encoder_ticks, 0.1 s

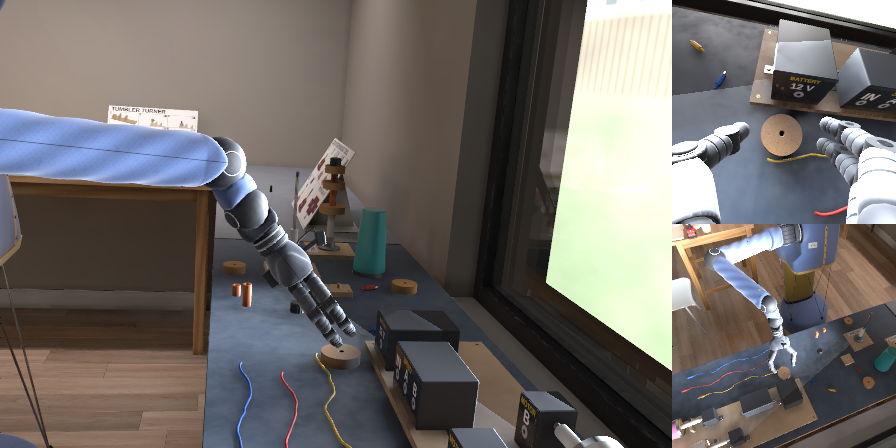R joints 118 68 -122 101 -51 -16 -154, 897 -581 74, 64 -8 -77, 1 -99 11, 92, tips 0 -57 177, 15 57 178, -15 57 178. Torso joints 507. Base. Camera 684 -1747 529, 17 96 -22, 99 -15 7
3390,2822,665,3195,1467,1866,292,92,0,-57,177,15,57,178,-15,57,178,507,0,0,2048

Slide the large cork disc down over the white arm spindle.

3364,2812,657,3178,1501,1861,283,72,0,-48,176,15,45,178,-15,45,178,507,0,0,2048
